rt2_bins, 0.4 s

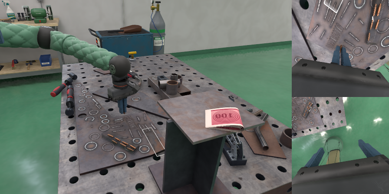R 554 -323 497, 0 0 -100, 0 -100 0, 110. L 833 95 82, 1 0 -100, -94 -33 -1, 7. Camera 675 -659 564, 29 83 -48, 94 -33 0

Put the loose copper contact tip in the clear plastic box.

0 128 128 128 128 128 128 0 81 80 124 129 127 167 255
